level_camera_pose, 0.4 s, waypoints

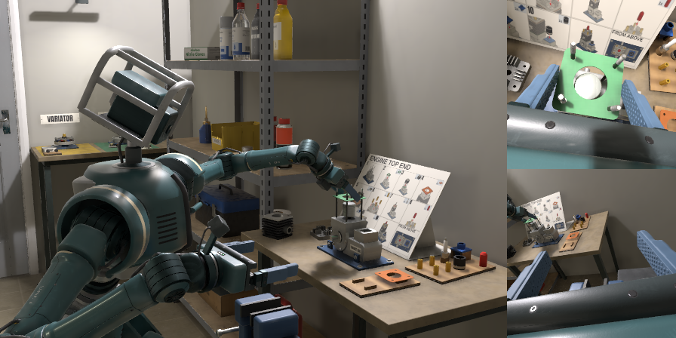R 25 346 987, 78 7 63, 62 9 -78, 110. L 295 417 1783, 64 70 32, 44 0 -90, 79. Base. Camera 612, 0 18 98, 100 1 0
R506587497578507563562509422110 L574604696564570532544500410079 B500500500

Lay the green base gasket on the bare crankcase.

L574618696564570532544500410077
